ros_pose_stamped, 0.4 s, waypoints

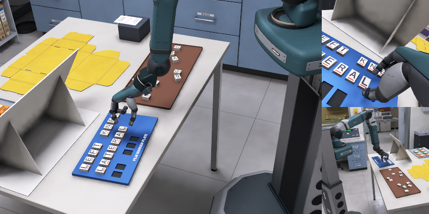R 596 -61 45, 14 24 -96, 86 -50 0, 22, tips 15 20 124, 15 73 126, 6 43 73. Base. Camera 689 1049 937, -16 -78 -61, -97 23 -5
pose: {position: {x: 0.5963, y: -0.0612, z: 0.0453}, orientation: {x: -0.858, y: -0.493, z: -0.125, w: 0.070}}
gripper: {position: 0.0225}
thumb: {thumb_x: 0.0150, thumb_y: 0.0204, thumb_z: 0.1243}
index: {index_x: 0.0152, index_y: 0.0728, index_z: 0.1257}
middle: {middle_x: 0.0064, middle_y: 0.0429, middle_z: 0.0734}
base: {forward: 0.0000, left: 0.0000, turn_left: 0.000}

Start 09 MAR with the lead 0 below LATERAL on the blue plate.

pose: {position: {x: 0.5165, y: -0.1860, z: 0.0492}, orientation: {x: -0.923, y: -0.347, z: -0.156, w: 0.057}}
gripper: {position: 0.0212}
thumb: {thumb_x: 0.0152, thumb_y: 0.0209, thumb_z: 0.1243}
index: {index_x: 0.0152, index_y: 0.0719, index_z: 0.1257}
middle: {middle_x: 0.0064, middle_y: 0.0431, middle_z: 0.0745}
